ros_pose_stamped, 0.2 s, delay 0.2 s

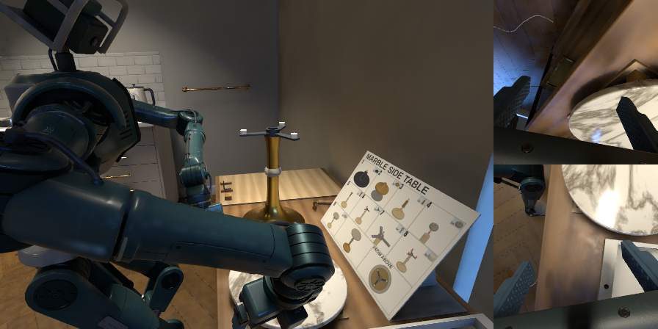R 311 -501 153, -2 43 -90, 100 4 0, 100. L 286 -205 85, 2 -42 -91, 100 2 1, 100. Base. Camera 156 -811 559, 35 87 -35, 92 -39 -4
right_pose: {position: {x: 0.3105, y: -0.5008, z: 0.1532}, orientation: {x: -0.676, y: -0.703, z: -0.151, w: 0.159}}
right_gripper: {position: 0.1001}
left_pose: {position: {x: 0.2862, y: -0.2046, z: 0.0853}, orientation: {x: 0.683, y: 0.697, z: -0.147, w: 0.159}}
left_gripper: {position: 0.0999}
base: {forward: 0.0000, left: 0.0000, turn_left: 0.000}

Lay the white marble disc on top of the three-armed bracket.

right_pose: {position: {x: 0.3105, y: -0.5008, z: 0.1530}, orientation: {x: -0.677, y: -0.703, z: -0.152, w: 0.158}}
left_pose: {position: {x: 0.2860, y: -0.2049, z: 0.0853}, orientation: {x: 0.684, y: 0.697, z: -0.147, w: 0.159}}
base: {forward: -0.0166, left: -0.0681, turn_left: 0.244}
